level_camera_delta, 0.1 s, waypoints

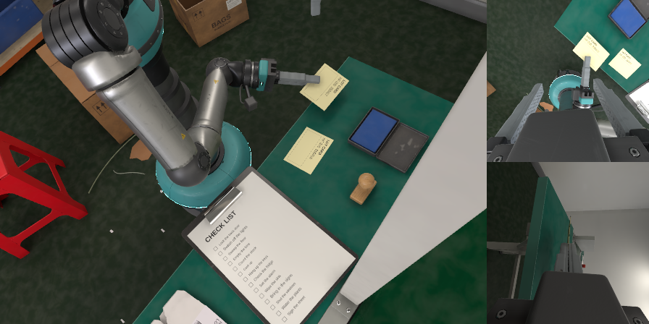R 56 731 568, 97 23 -5, 22 -96 -16, 0. L 52 531 631, 0 100 0, 11 0 -99, 80. Camera 787, -14 89 44, 99 16 0

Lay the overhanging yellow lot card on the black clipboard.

R499494479500500500500
